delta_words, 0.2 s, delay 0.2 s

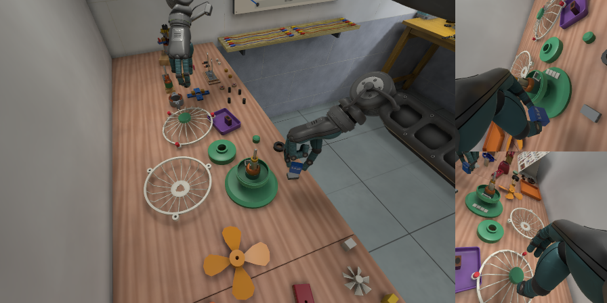R -134 361 626, 0 100 0, -10 0 -99, 54, tips 15 12 125, 24 82 125, 6 81 125, -10 40 66. L 172 438 325, -10 92 -37, 97 0 -25, 12, tips 15 -27 124, 16 -64 125, 7 -44 64, -10 -41 57. Base. Camera 560, -1 76 64, 100 1 0

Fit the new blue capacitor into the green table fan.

R right 0t500500500i500500500m500500500r500499499 L left 98 up 16 away 44 tipnear 1 ccw 18 close 12t502475492i504524491m500499498r500499499 B500500500
